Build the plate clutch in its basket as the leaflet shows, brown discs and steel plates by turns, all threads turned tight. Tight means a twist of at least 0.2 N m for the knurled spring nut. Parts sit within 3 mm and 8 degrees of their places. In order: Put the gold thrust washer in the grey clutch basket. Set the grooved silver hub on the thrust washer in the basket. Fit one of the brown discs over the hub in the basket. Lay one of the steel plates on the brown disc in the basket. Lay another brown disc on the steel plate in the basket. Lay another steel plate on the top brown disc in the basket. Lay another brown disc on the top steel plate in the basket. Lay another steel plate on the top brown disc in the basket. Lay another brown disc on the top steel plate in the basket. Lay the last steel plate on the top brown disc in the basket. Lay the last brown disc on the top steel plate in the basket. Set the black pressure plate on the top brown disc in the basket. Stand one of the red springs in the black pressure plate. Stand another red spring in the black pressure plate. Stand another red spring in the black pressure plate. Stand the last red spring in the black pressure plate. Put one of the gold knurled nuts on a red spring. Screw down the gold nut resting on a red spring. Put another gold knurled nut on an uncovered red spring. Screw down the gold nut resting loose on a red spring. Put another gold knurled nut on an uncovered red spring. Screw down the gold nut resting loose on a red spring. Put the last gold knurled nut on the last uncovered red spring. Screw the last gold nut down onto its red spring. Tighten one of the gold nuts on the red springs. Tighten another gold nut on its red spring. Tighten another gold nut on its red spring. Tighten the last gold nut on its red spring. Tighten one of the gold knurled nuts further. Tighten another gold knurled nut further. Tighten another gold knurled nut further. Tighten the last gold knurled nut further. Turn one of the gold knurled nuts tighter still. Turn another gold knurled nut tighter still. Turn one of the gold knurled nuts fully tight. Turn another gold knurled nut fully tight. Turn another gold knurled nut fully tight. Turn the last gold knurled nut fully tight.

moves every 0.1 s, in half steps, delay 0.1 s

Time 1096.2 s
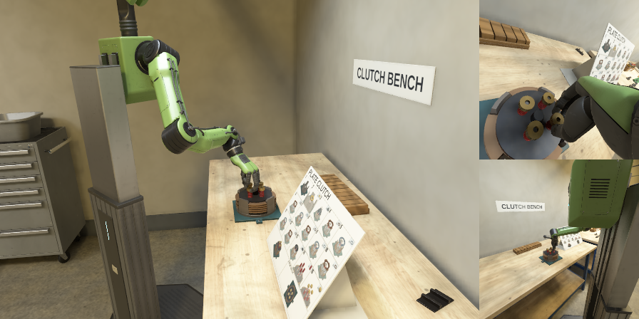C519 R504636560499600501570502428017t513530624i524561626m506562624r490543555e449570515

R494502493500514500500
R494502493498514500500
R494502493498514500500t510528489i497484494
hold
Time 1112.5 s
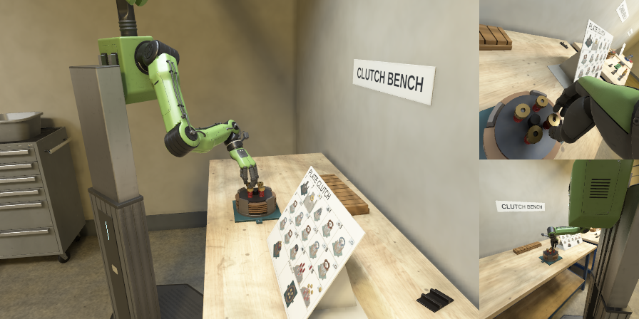C519 R503631562501600500554499416026t515526625i524567625m506568626r490540566e450574520

hold
R500500502
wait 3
R501500498500494500500
R503500495500486500500
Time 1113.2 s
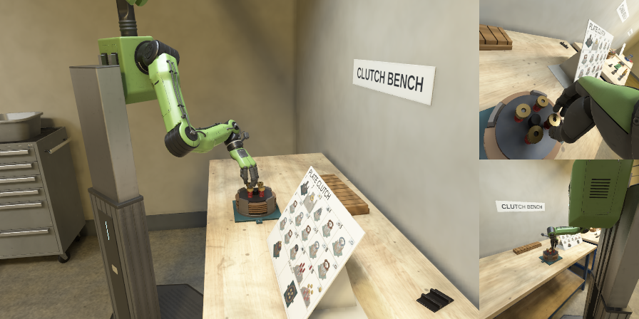C519 R503631562501600500554499416026t515526625i524567625m506568626r490540566e450574521

R503500495500480500500
R503500495500480500500
R503498497500480500500
R503498497500480500500
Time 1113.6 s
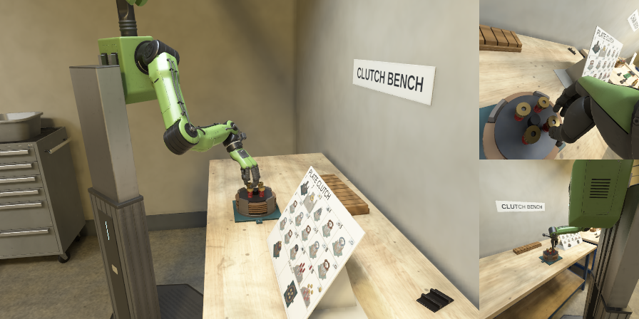C519 R503631561501600500565499424026t515526625i524567625m506568626r490540566e450571517

R501498498502480500500
R500498498502480500500
R500498500500480500500
R500498500500480500500
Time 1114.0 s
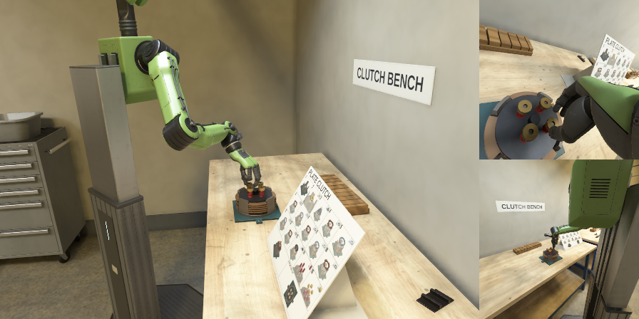C519 R504631560501600500576499435026t515526625i524567625m506568626r490540566e451566513

R498500500500482502500
R497500503500482502500
R497506503500484502500
R499514502501486504500
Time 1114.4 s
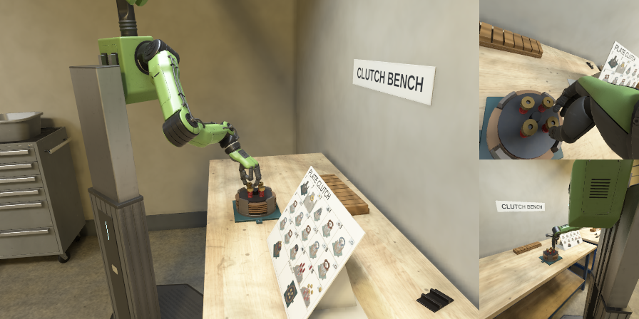C519 R504631561500600500584500445026t515526625i524567625m506568626r490540566e452562509

R500524500501492504500
R500528500503498503500
R500520500
R498508500500500502500
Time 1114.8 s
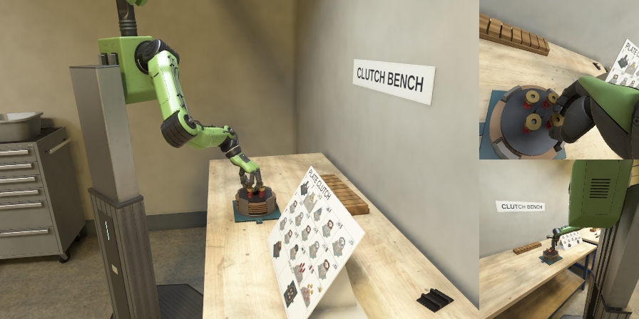C519 R503636561497600502586503449026t515526625i524567625m506568626r490540566e451563509

hold
Rt500505500i500496500m500495500
Rt500506500i500495500m500494500
Rt500506500i500494500m500494500
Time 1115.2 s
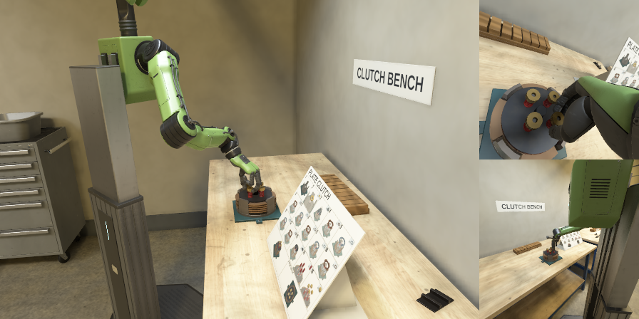C519 R503636561497600501586504450022t515528625i524566626m506566626r490540566e450563510

Rt500504498i499498499m500497498
Rt501512496i499495498m500494497r500500498
Rt502519493i498492496m500491495r500500497
Rt502519494i499491497
Rt502519494m500490496r500500497
Rr500500497
Ri498491498
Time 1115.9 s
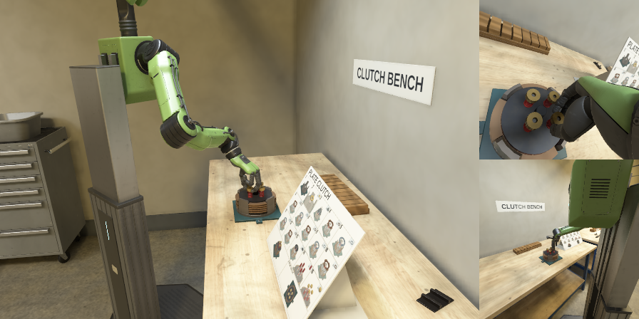C519 R503636560497600501586504450018t515531624i524563625m506564625r490541562e450563510

Rt503519494r500501497
hold
hold
R500500500500506500500r500501498
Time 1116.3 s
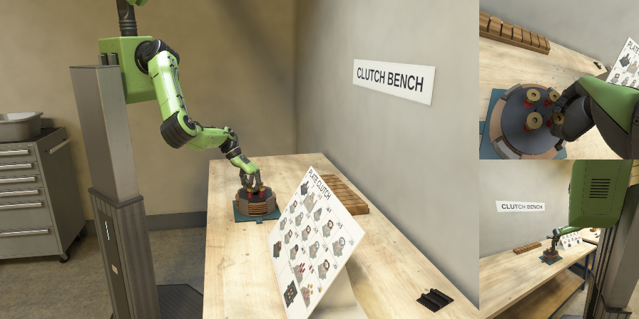C519 R503636560497600501586504450018t515531624i524563625m507564625r490541559e450563510

R497500497500510500500
R497498497500512500500
R497498497500512500500r500501499
hold
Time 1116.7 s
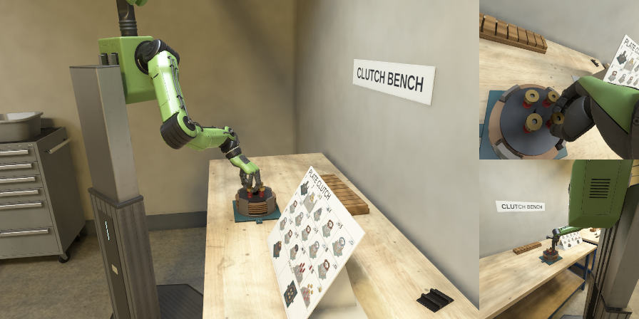C519 R503636560497600502584503445018t515530624i524563625m507564625r490542557e450564511

hold
R497500495498506500500
R495500495498512500500
R494500493500514500500
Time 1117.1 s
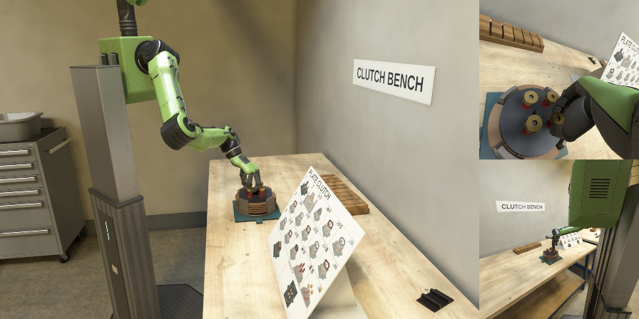C519 R503636560498600502581503442019t515530624i524563625m507564625r490543556e450565511

R494500493500510500500
R494500493498506500500
Rt503520493m499494497
hold
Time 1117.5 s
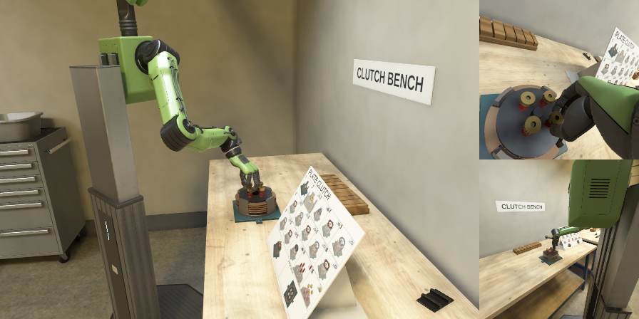C519 R503636560498600502577503436018t515530624i524564626m507562624r490543556e449567512

hold
R500500498
Ri498489496m500496499
R500500498
hold
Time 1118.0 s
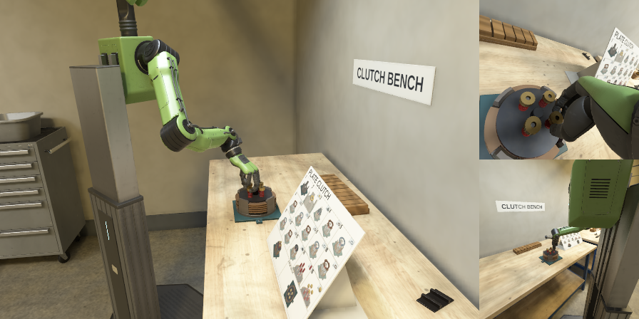C519 R503636560498600501577502436017t515531624i524564625m506561624r490543556e449567513

R500500498
hold
hold
R500502498
R500504498
hold
hold
hold
R500504498
R500506498
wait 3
R500502498
R500500498
hold
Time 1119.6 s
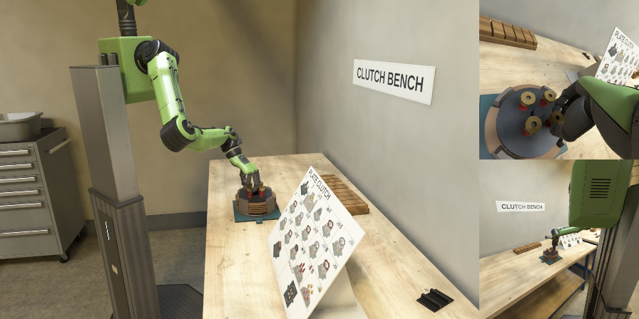C519 R503636560498600501576503436017t515531624i524564625m506562624r490543556e449567513

hold
hold
R500498498
R500496498
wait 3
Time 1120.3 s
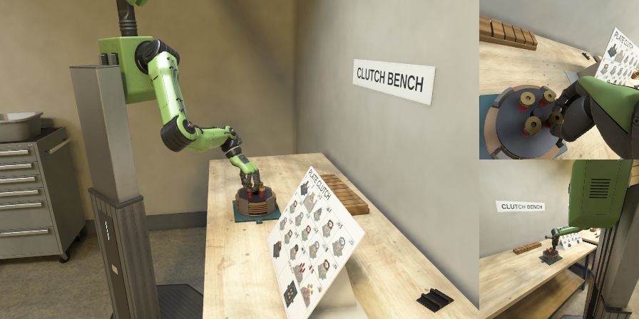C519 R503636560498600501576502436018t515531624i525564625m506562625r490543556e449567513

Rt503518494m500497499
Rt503516495i498490497m500498500
hold
Rt503515495i498491497
Rt503514496m500498499
hold
Rt502514496m500499499
Ri498492498m500499500
hold
hold
Rt502512497m500499500
Ri498492498
Rt501511497i498493498m501500500
hold
Rt501510497i499493498
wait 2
Rt501509498i499494498
Rt501508498i499495498
hold
Rm499500500r500499501
Rt501507498
hold
Ri499496499m500498498r500500501
hold
Rm500499499
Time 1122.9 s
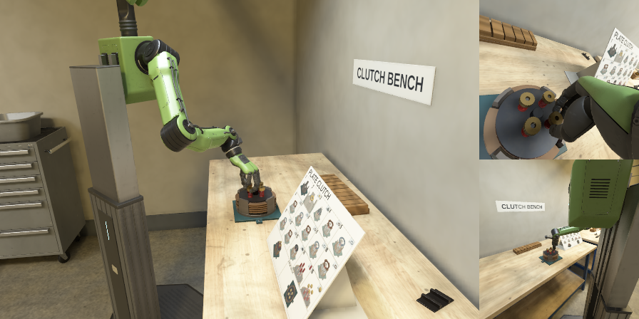C519 R503636560498600501576502436019t515529624i524565625m506562624r490542558e449567513

hold
hold
Rt501506499m500500501r500499501
Ri499497500
Rt500505499r500499502
hold
hold
Rr500500501
Ri500497499
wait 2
Rt500502500i499499500
Rt499500500i499500500
Rt500499500i500501500m500502500
Rt500497500i500503500m500503500
Rt500497500i500503500m500504500
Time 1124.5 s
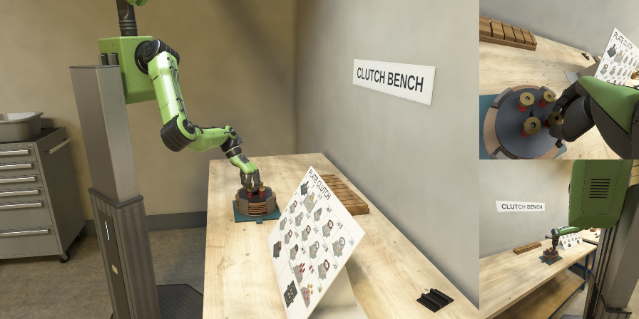C519 R503636560498600501576502436022t515528625i524566626m506563625r490541561e449567513

Rm500503500
Rm500502500r500499503
Rt500501500i500499500r500499504
hold
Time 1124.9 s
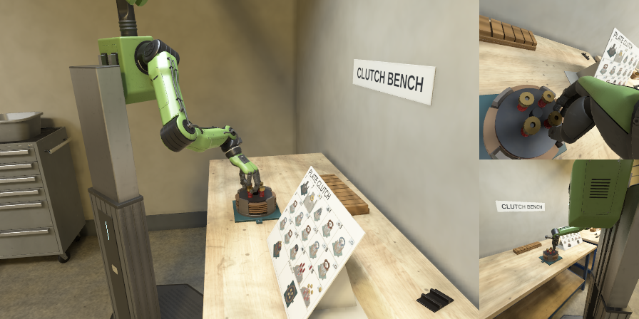C519 R503636559498600501576502436028t515525625i524569626m506567625r490540562e449567513

Rr500500502
Rr500500502
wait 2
R500500502500494500500
R500500502500488500500
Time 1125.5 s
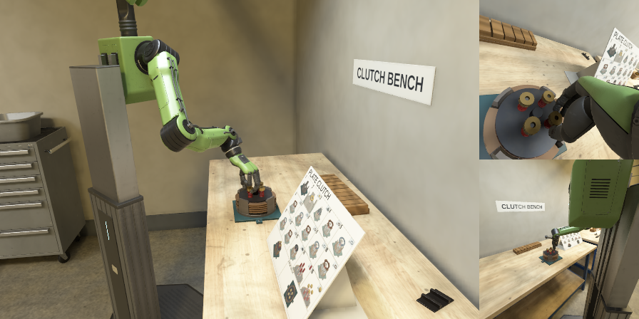C519 R503636560498600501577502436027t515526625i524568626m506567625r490540566e449567513

R503500503500482500500
R503502505502480500500
R501502504502482500500
R500500502500488500500
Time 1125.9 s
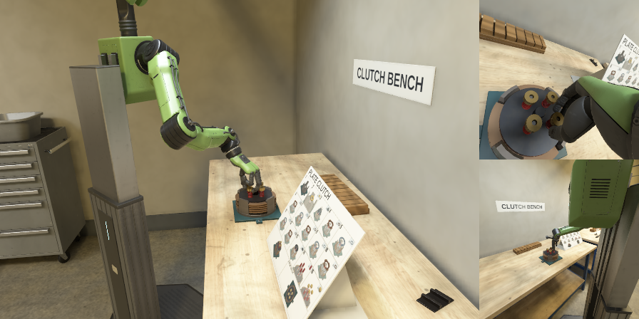C519 R503636560497600502584503446027t515526625i524568626m506567625r490540566e450565511

R500500502500494500500
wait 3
R500500500i500500499
hold
R500500498
hold
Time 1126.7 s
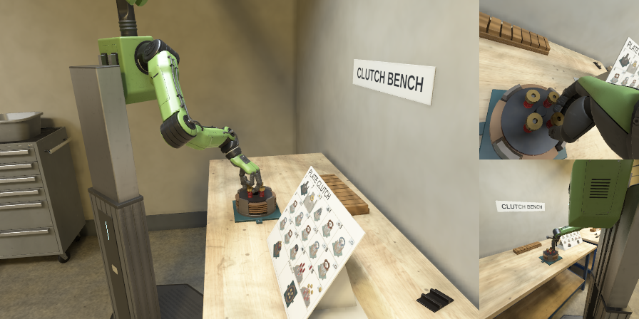C519 R504636560497600502586503449026t515526625i524567625m506567625r490540566e450563510

hold
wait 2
Rt500506500i500497501m500495500
hold
Rt500506500i500495500m500495500
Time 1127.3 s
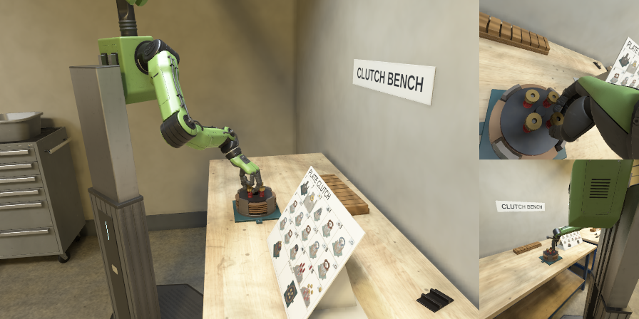C519 R503636560497600502586503449022t515528625i524566626m506565626r490540566e450563509

Rt500506498i500497499m500497499
Rt501517494i499493497m500492496r500500498
Rt503526490i498488496m500488494r500500497
Rt503528489i498488496m500487494
Rt504529489i498488496r500500497
Rm499487494r500500497
Ri498488496
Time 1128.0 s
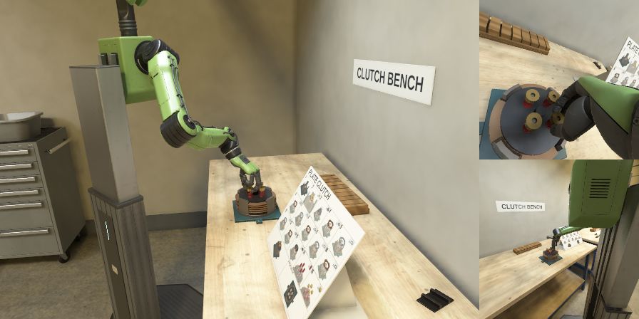C519 R503636560497600502586503449018t514531624i524564625m507563625r490540563e450563509

Rr500501497
hold
R499498502
R497498503r500501497
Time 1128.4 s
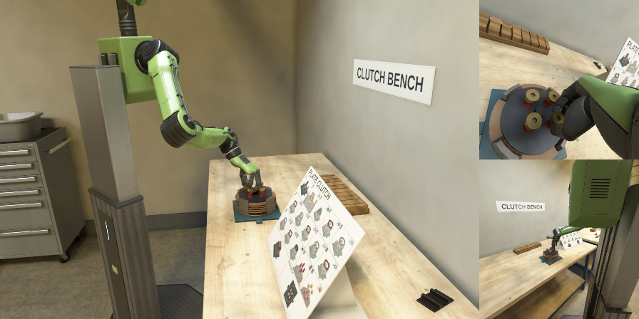C519 R503636560497600502586503449017t514531624i524563625m506563625r490541559e450563509

hold
R499498502500500500500
hold
hold
hold
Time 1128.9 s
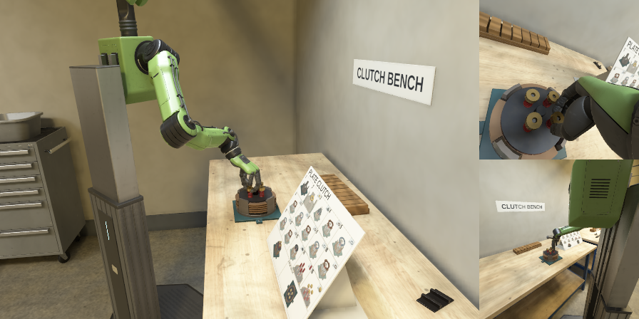C519 R503636560497600502586504450017t514532624i524564625m506564625r490542556e450563510

R497498503
R495498505
hold
R495498503500500500500t505527489i497486496m500485494r500501500
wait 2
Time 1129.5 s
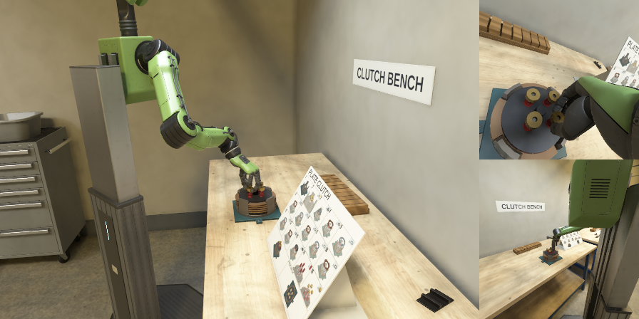C519 R503636560496600502586504450017t515533624i524565625m506564625r490543556e450563510

R493500506500500502500
R489500507t504525490i498485495
R489500507
hold
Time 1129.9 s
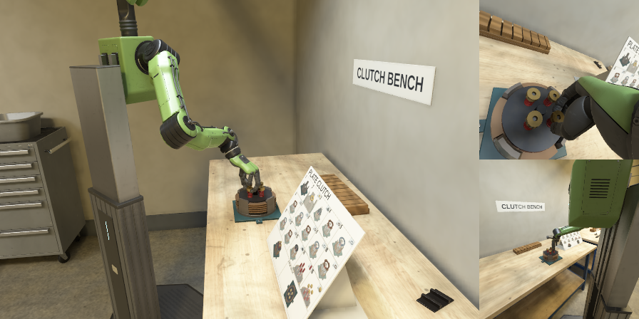C519 R503636561496600502586504450017t515534624i525566626m506565626r490543556e450563510

Rt504523491
hold
R492500508t504526489i496481494m500482492
Rt504530486i496479492m500480490
Rt505531485
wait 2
R493500506502506500500
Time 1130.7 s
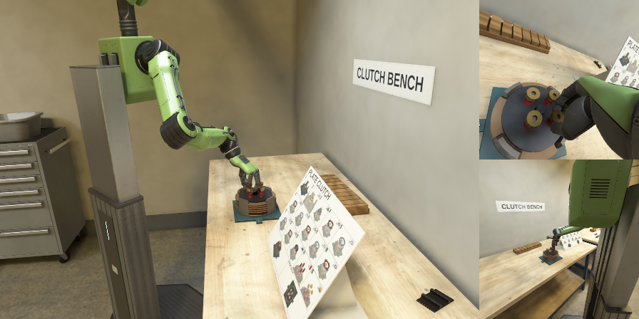C519 R502636560496600501586504449017t516534624i525566626m507566626r490543556e449564510

R495500503500512500500
R493500506500514500500
R492500508500512502500
hold
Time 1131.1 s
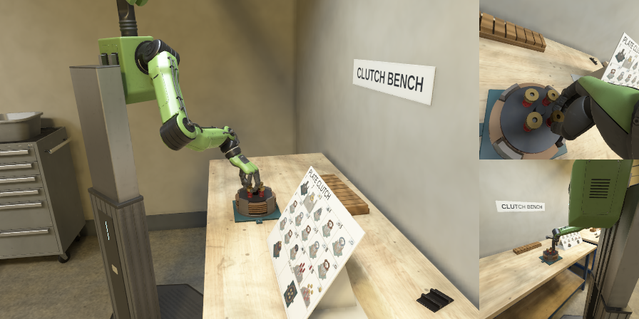C519 R502636561496600502582504443016t515534624i526566626m507566625r490543556e449565511

hold
R493500506502506500500
R493500504500512500500
R493500506500514500500
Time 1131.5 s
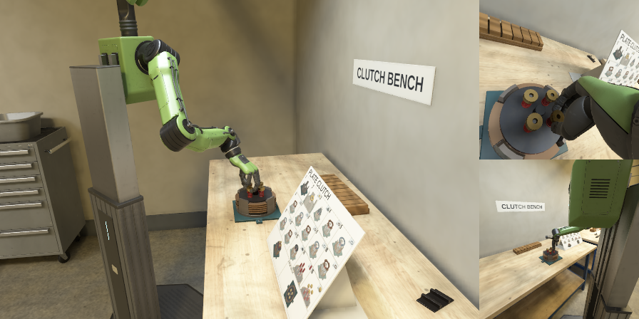C519 R502636561497600502580504440016t514534624i526566626m507565625r490543556e449566512

R491500506500512500500t507530486i495478492
hold
hold
R493500506500508500500
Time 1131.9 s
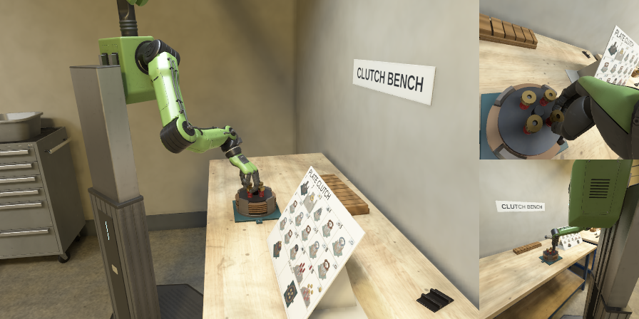C519 R502636560497600502576504435016t514534624i525566626m507565625r490543556e448568514

R493500504500512500500t508530486
R493500506500514500500
R491500506500512500500
R491498506500508500500t510530486
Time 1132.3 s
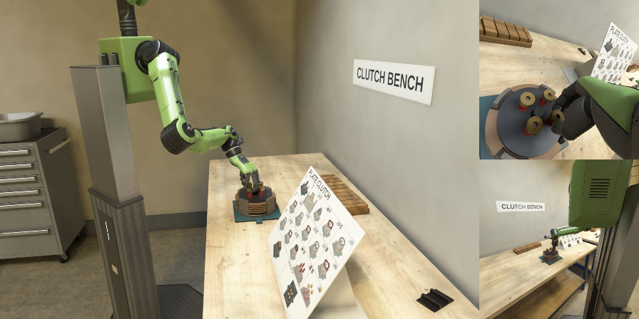C519 R502636561497600502571503429016t514535624i525566626m507565625r490543556e448570515

hold
hold
R493500506500508500500
R493500504500512500500
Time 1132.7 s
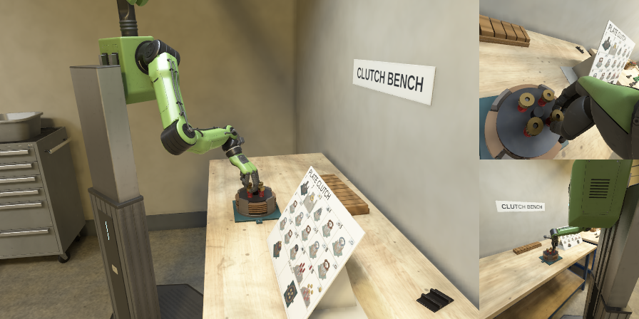C519 R502636561498600502569503428016t517534624i525566626m507565625r490543556e448570516

R491500504500514500500
R489500505500512500500
hold
R491500504500504502500i495477491
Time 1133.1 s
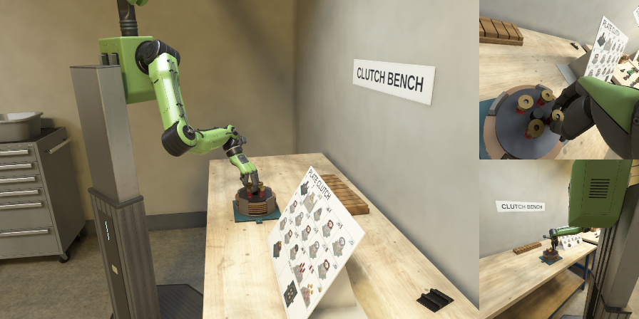C519 R502636561498600502563503422016t517535624i525566626m508565625r490543556e448572518

hold
hold
R491500504500508500500
R493500504500514500500
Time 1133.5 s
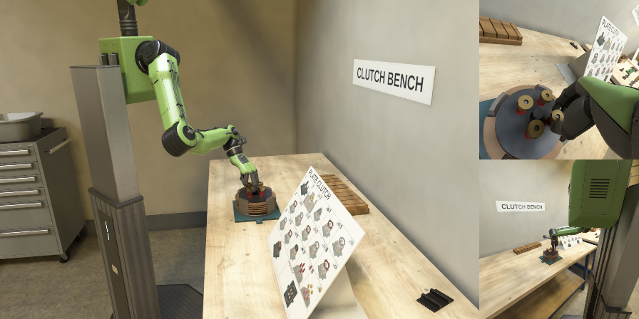C519 R502636561498600502562503422016t516534624i525566626m508565625r490543556e448573518

R491500504500516500500
R489498505500514500500
R489498505
hold
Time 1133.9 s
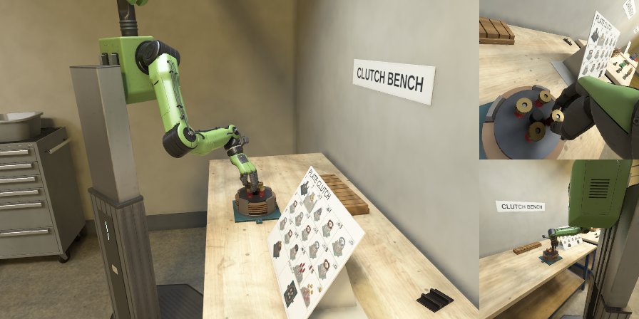C519 R502636561499600502555502417016t516534624i525566626m508565625r490543556e448574520

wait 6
R497498503500500500500
hold
hold
R495498503
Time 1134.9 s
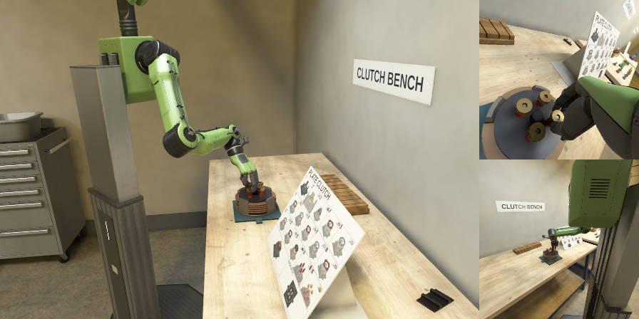C519 R502636561499600502556502417016t516534624i525566625m508565625r490543556e448574520

R498498500500500500500
hold
hold
hold
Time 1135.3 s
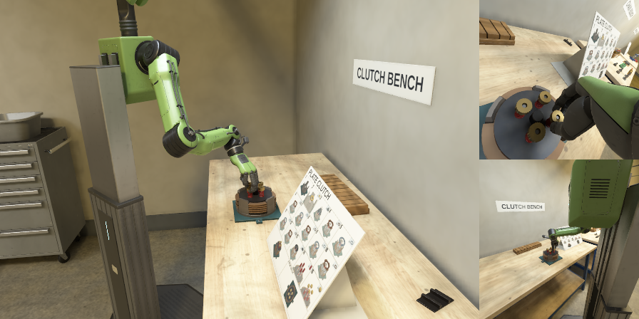C519 R503636561499600502556502417016t516534624i525565625m508565625r490543556e448574520

R498500500500500500500
hold
R498498500
hold
Rt507526490i497482494m498484493
Rt503510497i499493498m499494498
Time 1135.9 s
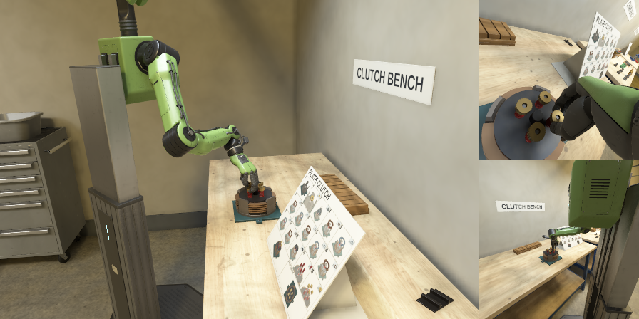C519 R503636561500600502557502418017t516533624i525565625m507564625r490543556e448574520

Rt500499500i500501500m500501500
Rt500498500i499502500m501502500
Rt500497500i499503500m501503500
Ri499503500m500503500
hold
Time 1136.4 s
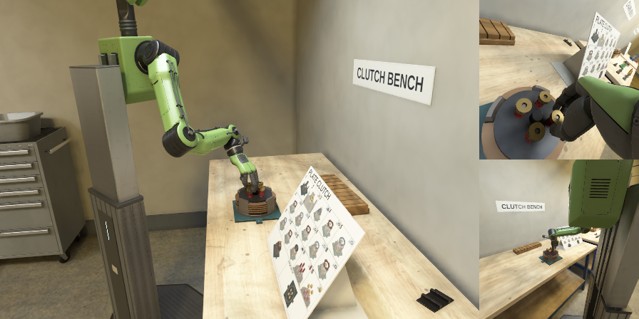C519 R502636561500600502556502417023t515530624i525569626m508568625r490543556e448574520

Rm500501500
Rt500497500i500499500m500498500r500499502
Ri500498500m499498500r500499505
Ri500498500r500499505
Rr500499505
Ri499498500r500499503
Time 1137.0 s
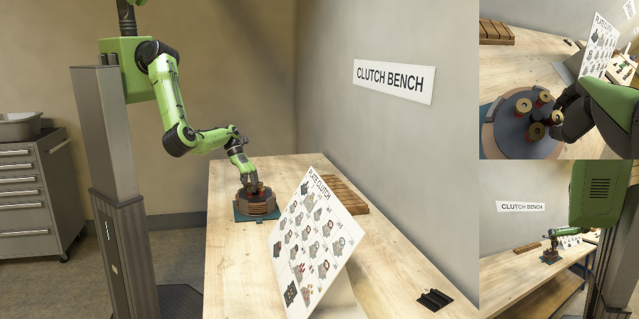C519 R502636561500600502556502417027t515527624i524569626m507567625r490542560e448574520

hold
Ri499498499
hold
Ri500498499
hold
Ri500497500
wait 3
R502492500498504499500i500497499
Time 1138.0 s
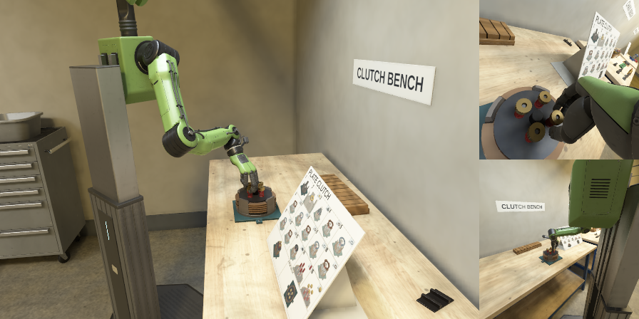C519 R502636561500600502556502417026t515526624i524568626m507567625r490541563e448574520

R506480499496504499500
R505474503496498499500
R502476508498488499500i499500500
R501486512500480502500i500502500r500500501
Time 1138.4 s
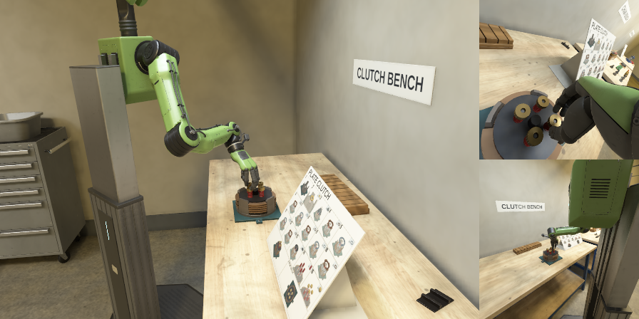C519 R503632561500600499556499417025t515526624i524565625m506567625r490541563e450574520

R500496518503474503500r500499502
R501500520505472503500
R500500523505472503500
R500500523503472503500i500500501r500500501
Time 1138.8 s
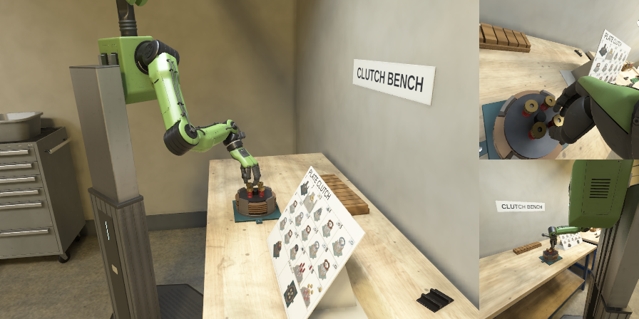C519 R504631564498600501571502429026t515526624i524567625m506567625r490540565e450572518

R499500521503472503500
R497500521502472501500
R497500521502472501500
R499498519502476501500
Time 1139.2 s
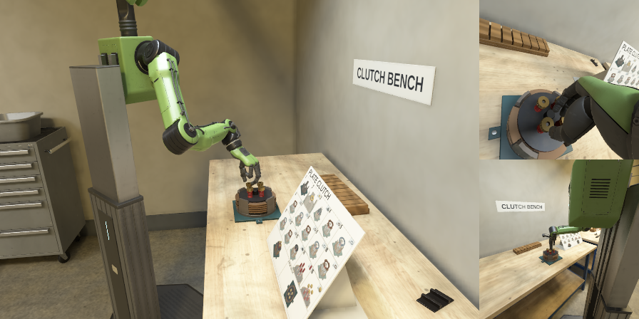C519 R503631569496600503583505445026t515526624i524567626m506567625r490540566e450571517

R497498513502484501500
R498500509500492500500
R499500502500496500500
hold
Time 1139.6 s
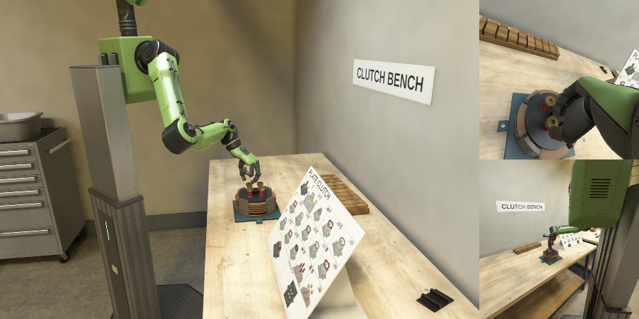C519 R503631571495600503589506454026t515526624i524567626m506567625r490540566e449570516

R500500500
R500502502
R500510502500500502500
R500520502
